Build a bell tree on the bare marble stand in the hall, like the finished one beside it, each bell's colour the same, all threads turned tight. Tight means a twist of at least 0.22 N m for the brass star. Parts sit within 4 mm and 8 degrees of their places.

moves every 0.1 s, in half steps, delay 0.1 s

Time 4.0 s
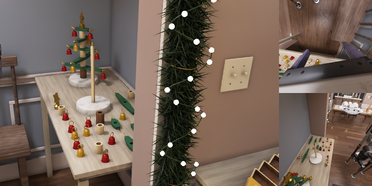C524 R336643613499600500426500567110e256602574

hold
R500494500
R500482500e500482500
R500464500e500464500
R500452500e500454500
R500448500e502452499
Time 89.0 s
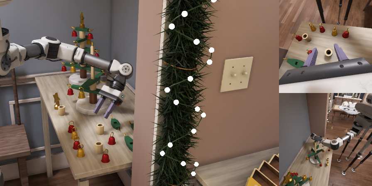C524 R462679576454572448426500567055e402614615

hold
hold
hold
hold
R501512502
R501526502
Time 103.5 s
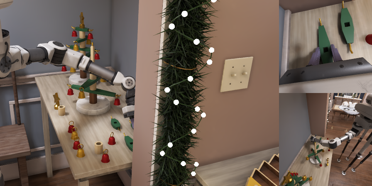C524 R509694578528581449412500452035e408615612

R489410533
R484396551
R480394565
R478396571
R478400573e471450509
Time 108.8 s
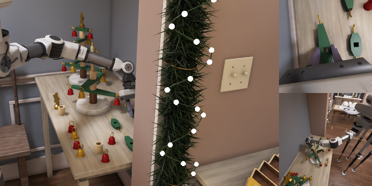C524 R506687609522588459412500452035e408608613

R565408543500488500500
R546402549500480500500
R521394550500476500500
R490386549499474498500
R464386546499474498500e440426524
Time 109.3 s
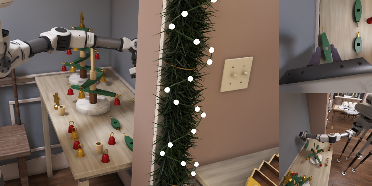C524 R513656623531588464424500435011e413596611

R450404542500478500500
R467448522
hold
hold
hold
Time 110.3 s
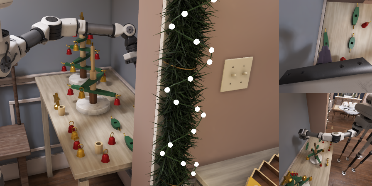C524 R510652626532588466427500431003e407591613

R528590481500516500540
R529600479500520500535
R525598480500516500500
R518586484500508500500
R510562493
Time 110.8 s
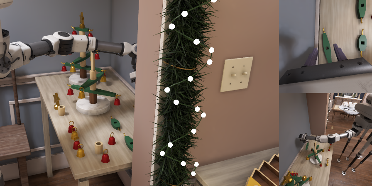C524 R517676621527588461419499442052e419607607

R503538497
R500516500
hold
hold
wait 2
R500514500
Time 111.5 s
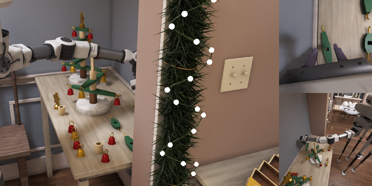C524 R517681620527588462419500441052e420610607

R501530502500502500500
R501552502
R501564502
R501558502
R499542502
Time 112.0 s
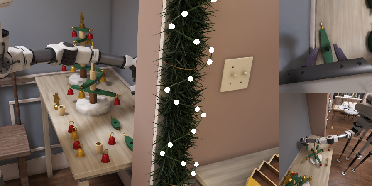C524 R517693621527588461418499442052e424618603

R498528501
R500522500
R500512500
hold
hold
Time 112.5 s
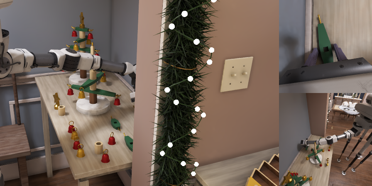C524 R517699621527588461418500442052e426621601

R500500500500500500460
R500500500500500500460
R500500500500500500460
hold
R500500500500500500461
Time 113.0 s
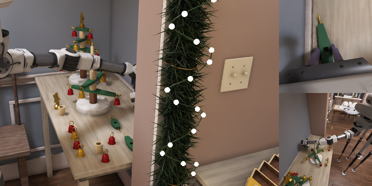C524 R517699621527588461418500442035e426621601

hold
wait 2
R494484495
R486466488502498499500
R471438481502492499500e425438558
R461416474500488500500
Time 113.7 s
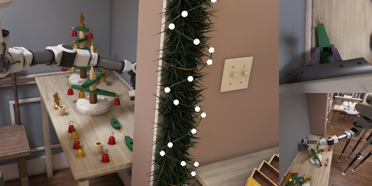C524 R514692618528589463420501440035e417614608

R453394475498484501500
R451378481498482501500
R453370497498482501500
R460368512498480501500
R464370527498480501500e444414502
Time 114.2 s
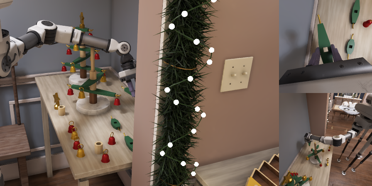C524 R502661616534588468431500428035e395590617

R465374542500480500500
R459380552500480500500
R451386559498480501500
R440396564498482499500
R428406567500484500500
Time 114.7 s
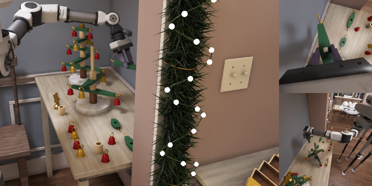C524 R490630630540588474446500416035e381573616

R416420569500484500500e430480496
R406430568500484500500e426490497
R397440566500486500500e420504497
R391446562500486500500e423502494
R392456557500488500500
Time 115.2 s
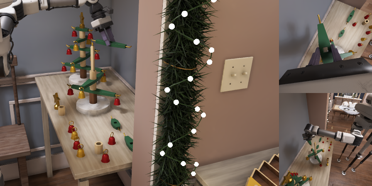C524 R464611647543588480458500409035e360570614

R398464551500488500500
R421474536
R449484519501496502500
R477494507
hold
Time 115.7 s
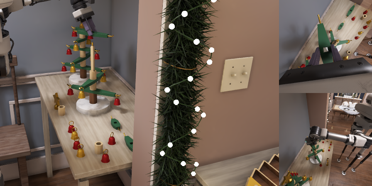C524 R446605655544588484464501407035e349569611

R500500500
hold
R501500498
R502502485e492508500
R503502468498500499500e484514501
R506506450e477514499
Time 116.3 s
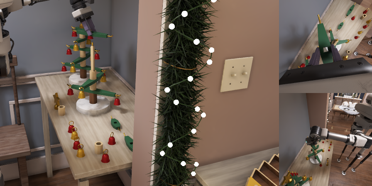C524 R446606653544588483464500407035e347570611

R507510439
R508518450
R503524470498500501500
R502528487
R501530496
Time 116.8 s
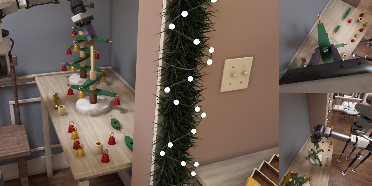C524 R448611642544588482464499407035e343572610

R500528500
R500528500
R498530501
R499534502
R501554502
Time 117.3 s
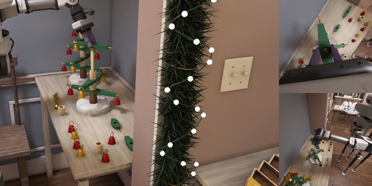C524 R448619642544588482464499407035e341576611

R500576500
R500592500
R500596500
R500580500
R500558500
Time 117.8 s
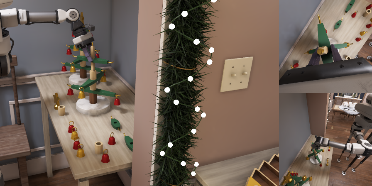C524 R448640641544588482464499407035e340586613

R500538500
R500526500500500500517
hold
R500502500
hold
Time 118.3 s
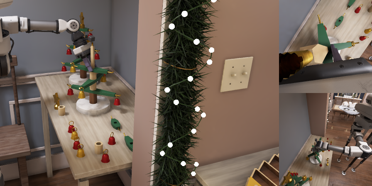C524 R448647641544588482464499407039e340589614

hold
hold
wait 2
R493488504
R483472505e487480491
R465454502
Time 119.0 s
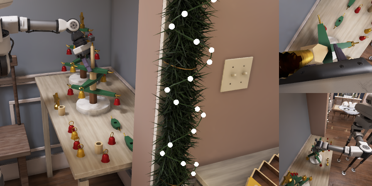C524 R447646642544588482464499407052e339588613

R451446496
R441460484
R440484468501502502500
R443510450501508504500
R447528434501516504504
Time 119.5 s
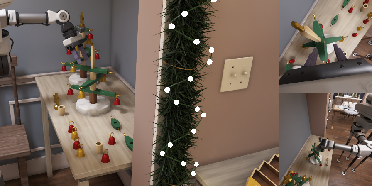C524 R432637636543588482462499408052e326583605

R451540414503526503500
R456544396504534505500
R470550388504540505500
R485554388504542505500e493510496
R502564395504538505500
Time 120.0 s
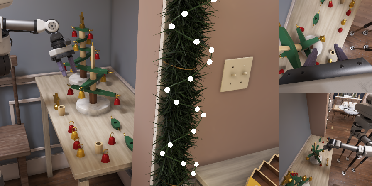C524 R423650609533591473435501424056e317587600

R512576402502534506500
R519586411501530504500
R521590418502528501500
R522588429502524501500
R520582442502520501500
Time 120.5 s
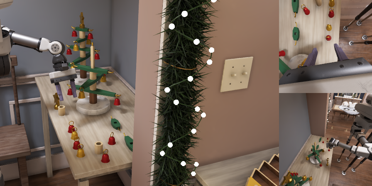C524 R427672586522592468417500444056e327595608

R514562462502514501500
R507540481502508499500
R504518493
R501506498
hold
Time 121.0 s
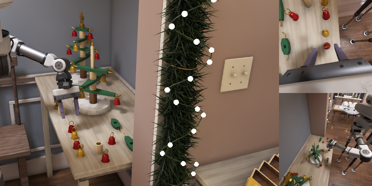C524 R429682580519593467413501451056e333600611

hold
R500512500
R501528498
R503548495
R503560495
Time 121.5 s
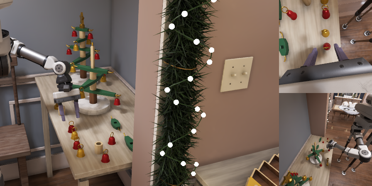C524 R430689579519593467413500451056e334603612

R501554498501500502500
R500540500
R500528500
R500520500
R501510502
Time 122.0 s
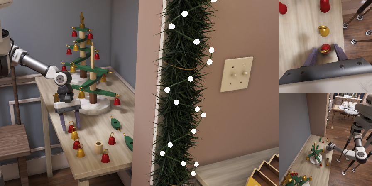C524 R430698579518593467413500450056e337608613

hold
R500500500
R499500498500500500460
R500500500500500500460
R500500500500500500460
R500500500500500500460
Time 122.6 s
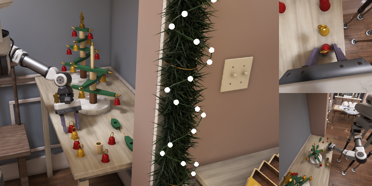C524 R430698579518593468413500450036e337609613

R500500500500500500464
hold
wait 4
R488494510
R473486521
R453476539499496498500
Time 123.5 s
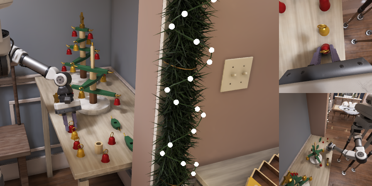C524 R428697580518593468413500450028e334607611

R438466558500490500500
R433452576500482500500
R437442590500474500500e426460447
R457430601500466500500
R479424604498462501500
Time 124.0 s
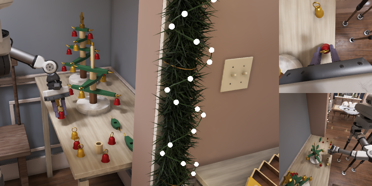C524 R413685599524593471422500437028e315596599

R499422607498462501500
R506422609500464500500
R504426611500468500500
R501430615500470500500
R497434616500474500500
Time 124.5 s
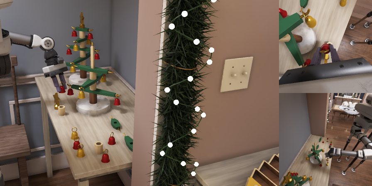C524 R412663632532593480449499414028e316588599

R497440614502476499500
R502452598502480499500
R510466574500484500500
R519482542
R522494516
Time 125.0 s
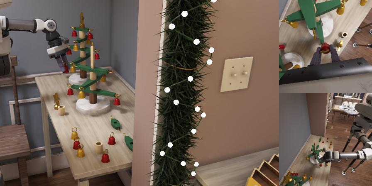C524 R413652654535592485463499407028e324585605

R514500504
R504502501
hold
hold
R514506492
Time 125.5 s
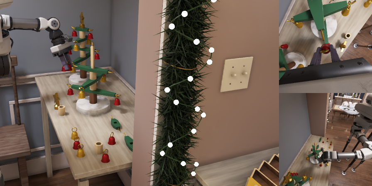C524 R415652655535593486463500407028e325585605

R527512486
R533514484
R531512486502498499500
R529510487
R524508491500500500500
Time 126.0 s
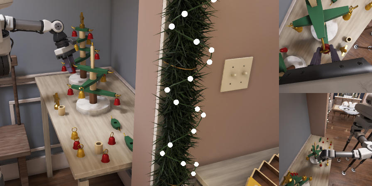C524 R422655651535593487464500407028e329586607

R519512492
R511514497500500500520
R506510498
hold
hold
